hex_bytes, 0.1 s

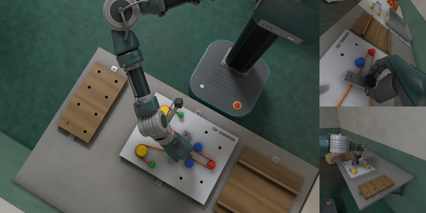R 66 1113 67, -1 100 1, 78 1 -63, 27, tips 16 27 124, 24 69 125, 6 68 125, -10 42 56, -22 41 51. Base. Camera 1184, 0 98 18, 100 0 0

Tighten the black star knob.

7FF7FD7F37EC80A928DFD800800800800800800800800800800800800800800800800800800
